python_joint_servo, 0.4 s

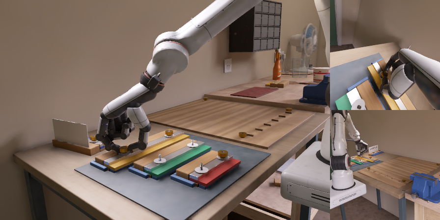R joints -45 14 111 -33 24 31, 525 425 32, -1 0 -100, 87 50 -1, 7, tips 21 46 154, 27 85 156, 9 63 99, -14 59 88, -31 58 79. Torso joints 435. Camera -38 858 317, 67 -71 -24, -73 -68 -4
arm.servo_j([-0.783, 0.237, 1.939, -0.573, 0.423, 0.542])
arm.gripper.move(0.007)
arm.move_thumb(0.021, 0.046, 0.154)
arm.move_index(0.027, 0.085, 0.156)
arm.move_middle(0.009, 0.063, 0.099)
arm.move_ring(-0.014, 0.059, 0.088)
arm.move_little(-0.031, 0.058, 0.079)
torso.move(0.435)

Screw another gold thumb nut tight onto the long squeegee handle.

arm.servo_j([-0.785, 0.237, 1.938, -0.578, 0.423, 0.547])
arm.gripper.move(0.014)
arm.move_thumb(0.024, 0.041, 0.154)
arm.move_index(0.026, 0.090, 0.156)
arm.move_middle(0.009, 0.064, 0.098)
arm.move_little(-0.030, 0.058, 0.079)
